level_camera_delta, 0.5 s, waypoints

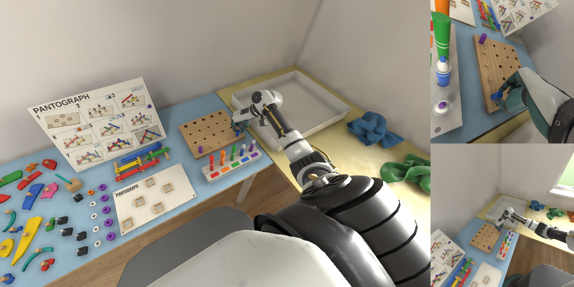R 119 641 528, 0 100 0, -98 0 19, 6, tips 15 30 125, 15 60 127, 6 43 74, -10 41 66, -21 39 59. Base. Head -29 54. Camera 702, 1 82 57, 100 -1 0

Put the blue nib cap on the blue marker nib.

R501459488500486500494t501512496i502487495m500500495r500500495l501501495 E500500
